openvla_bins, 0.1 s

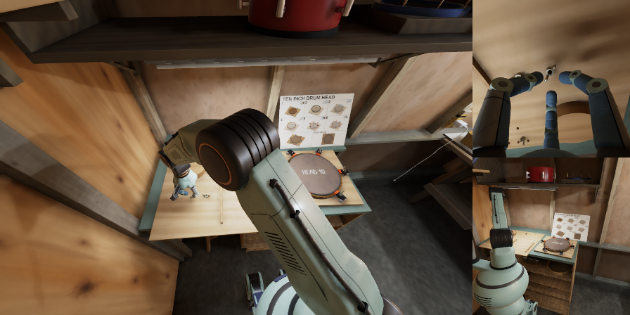R -206 153 715, 1 65 76, -75 -50 43, 28, tips 0 -22 146, 19 11 147, -19 11 146. Base. Head -5 50. Camera 708, 0 -64 -77

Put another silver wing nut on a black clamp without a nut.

128 133 133 128 128 128 50 128 128 128 128 128 128 128 128 128 128 128 128 128 128
